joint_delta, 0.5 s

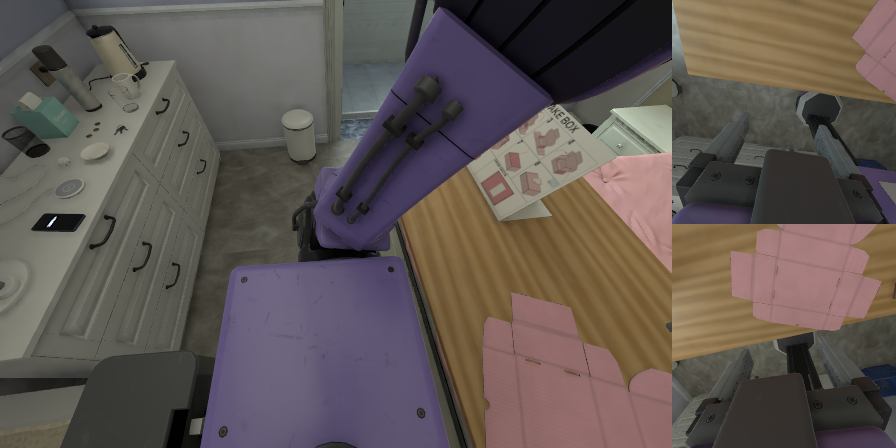R joints 133 3 63 73 106 103 -154, 488 39 363, 0 0 -100, 0 -100 0, 94. L joints 165 -14 -52 105 48 -93 -28, 357 466 408, 0 0 -100, 0 -100 0, 94. Torso joints 804. Base. Head 86 57. Camera 56 69 676, 4 54 -84, 100 -7 0

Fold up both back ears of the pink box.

R501499500499500501500500 L500502499500499501498500 B500500392 E500500
